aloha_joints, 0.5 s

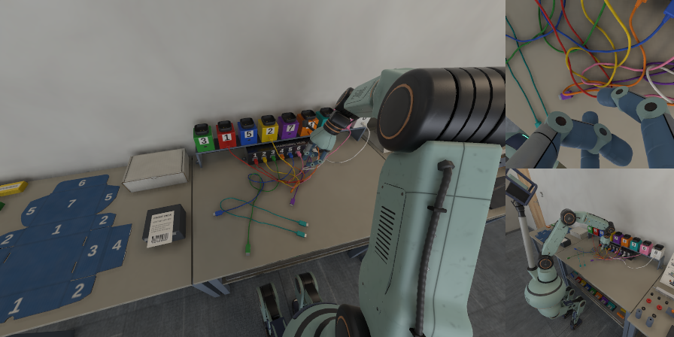R joints 26 24 87 27 70 53, 476 -131 151, 2 38 -92, -1 -93 -38, 26, tips 0 28 102, 15 8 147, -15 9 147. Torso joints 146. Base. Camera 60 192 644, 64 -16 -75, -24 -97 0
[0.448, 0.414, 1.522, 0.473, 1.226, 0.928, 0.18, 0.000, 0.028, 0.102, 0.015, 0.008, 0.147, -0.015, 0.009, 0.147, 0.146, 0.000, 0.000, 0.000]

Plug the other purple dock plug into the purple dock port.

[0.330, 0.409, 1.665, 0.296, 1.254, 0.406, 0.19, 0.000, 0.028, 0.102, 0.015, 0.008, 0.147, -0.016, 0.010, 0.146, 0.146, 0.000, 0.000, 0.000]
